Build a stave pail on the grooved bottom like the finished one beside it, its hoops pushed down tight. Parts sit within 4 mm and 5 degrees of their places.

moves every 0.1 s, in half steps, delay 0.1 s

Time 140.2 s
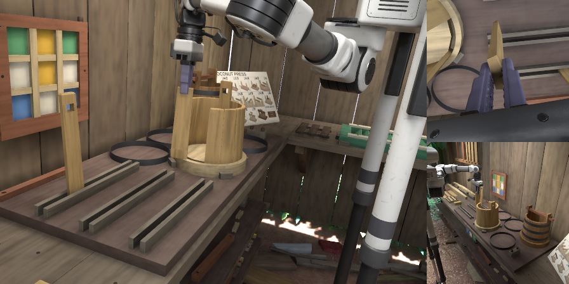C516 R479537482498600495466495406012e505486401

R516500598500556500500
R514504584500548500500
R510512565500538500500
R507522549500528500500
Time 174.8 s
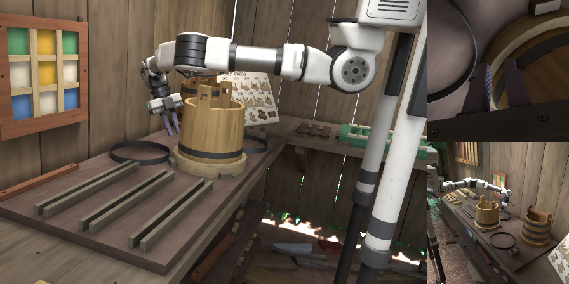C516 R468581539536592484585475547019e483509468

R507440589505514515500
R518434596506516517500
R529434595506516517500
R541432591508516517500
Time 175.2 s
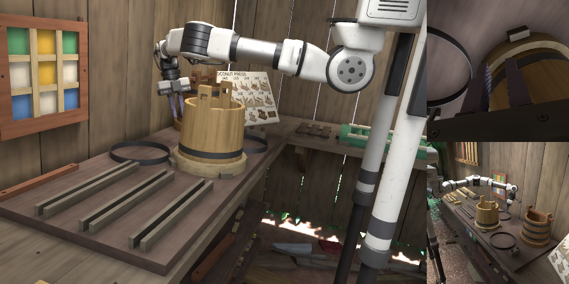C516 R471567558524596485592483536019e486501483

R552434584508516517500
R561448570509514515500
R568468561507514513500
R575502550509514513500
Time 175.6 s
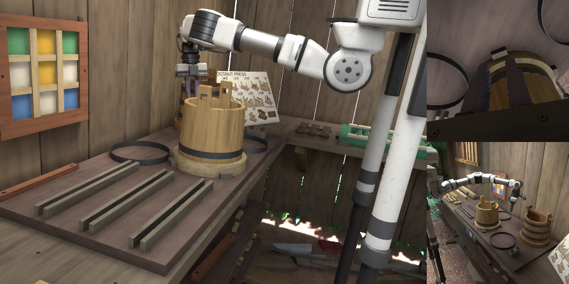C516 R483556574512599488596492525019e491494492

R580536540509514513500
R582562528509516513500
R578578522511516513500
R565584515511514513500
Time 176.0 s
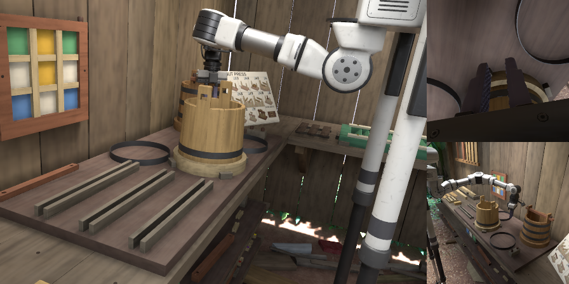C516 R500568581501600494599500514019e492496495

R547580509509512511500
R526566505507510507500
R510550501
R502526500502502502500
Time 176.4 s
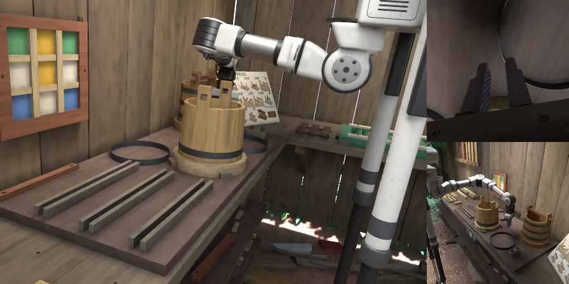C516 R507582582495600499600505507019e492501497

R500510500
hold
hold
R500500500
Re507470507
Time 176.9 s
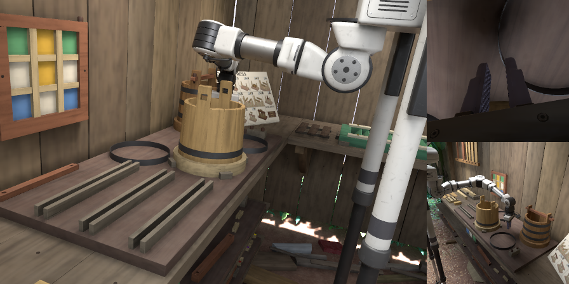C516 R507583582494600500600506507019e492501497

Re517440514
Re524428519
Re526436519
Re530440521
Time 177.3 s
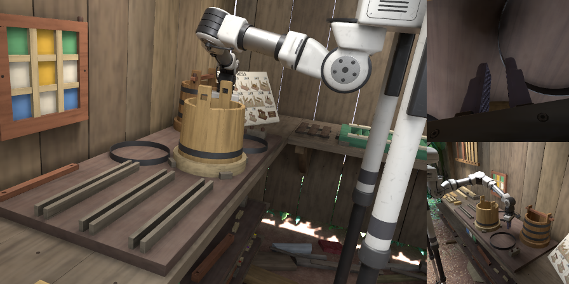C516 R507583582494600500600506507019e497488501

Re532442521
Re524460517
hold
R500500500
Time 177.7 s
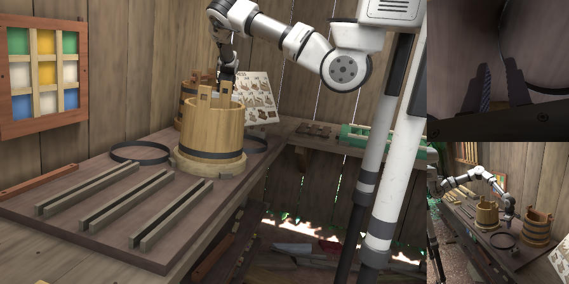C516 R507583582494600500600506507019e501481504

hold
hold
R500524496e490522497
R499548494e480548496
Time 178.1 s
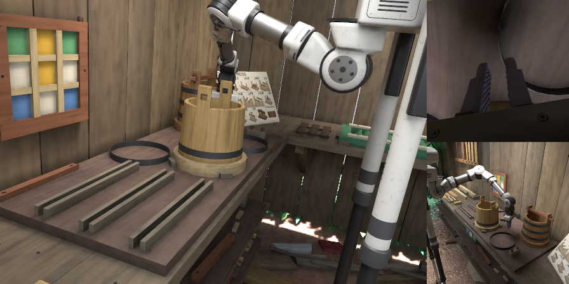C516 R507583582494600500600506507019e501482504

R497558494e478558496
R496552498e482554496
R500544498e488542497
R502536500e496530504
